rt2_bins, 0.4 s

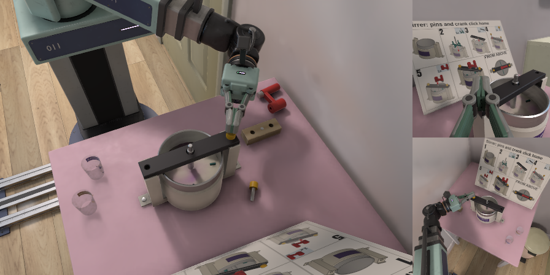R 597 212 992, 83 -56 3, -56 -83 0, 0. Camera 892 12 1479, -49 24 -84, 41 91 3

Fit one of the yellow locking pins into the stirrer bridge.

0 128 129 119 128 128 128 255
